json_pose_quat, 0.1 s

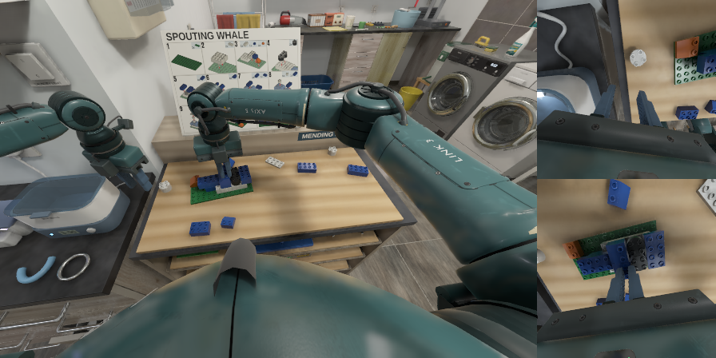R 483 67 88, 0 0 -100, 14 -99 0, 8. L 463 296 94, 0 0 -100, -33 -94 0, 38. Base. Head -7 48. Camera 106 -10 464, 66 -9 -74, -13 -99 0
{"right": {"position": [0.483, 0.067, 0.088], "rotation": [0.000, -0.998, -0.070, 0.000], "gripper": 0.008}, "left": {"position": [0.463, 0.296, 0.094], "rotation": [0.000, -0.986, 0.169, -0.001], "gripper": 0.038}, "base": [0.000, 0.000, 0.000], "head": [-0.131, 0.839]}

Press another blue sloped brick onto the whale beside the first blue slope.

{"right": {"gripper": 0.000}, "left": {"position": [0.464, 0.296, 0.094]}, "head": [-0.130, 0.838]}
